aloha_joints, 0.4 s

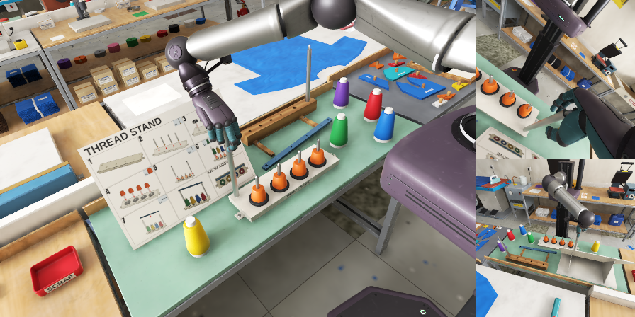R joints -9 82 67 52 -42 102 -132, 479 311 224, 0 1 -100, -99 -17 0, 29, tips 15 25 124, 24 69 125, 6 69 126, -10 41 66, -21 39 60. Torso joints 845. Base. Camera -110 528 690, 71 -29 -64, -46 -88 -11
[-0.155, 1.431, 1.173, 0.916, -0.733, 1.786, -2.311, 0.31, 0.015, 0.025, 0.124, 0.024, 0.069, 0.125, 0.006, 0.069, 0.126, -0.010, 0.041, 0.066, -0.021, 0.039, 0.060, 0.845, 0.000, 0.000, 0.000]

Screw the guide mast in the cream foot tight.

[-0.168, 1.429, 1.165, 0.913, -0.747, 1.800, -2.332, 0.31, 0.015, 0.025, 0.124, 0.024, 0.070, 0.125, 0.006, 0.069, 0.126, -0.010, 0.040, 0.065, -0.021, 0.039, 0.060, 0.845, 0.000, 0.000, 0.000]
